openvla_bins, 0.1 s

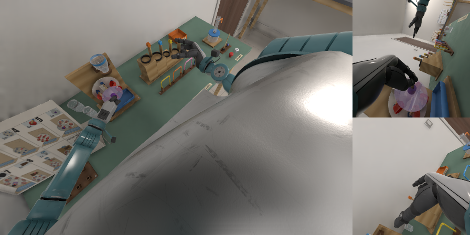R -3 -301 508, -99 -13 -2, 11 -88 46, 72, tips 15 -12 123, 15 105 124, 6 44 75. L -293 -81 588, -5 -52 85, -52 74 43, 0, tips 10 -47 121, 21 -48 124, 7 -44 69. Base. Head -45 68. Camera 1419, 0 -37 -93

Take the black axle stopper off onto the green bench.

130 130 131 126 135 125 190 128 128 128 128 128 128 128 128 128 128 128 128 128 128 128 0 128 128 128 128 128 128 128 128 128 128 128 128 128 128
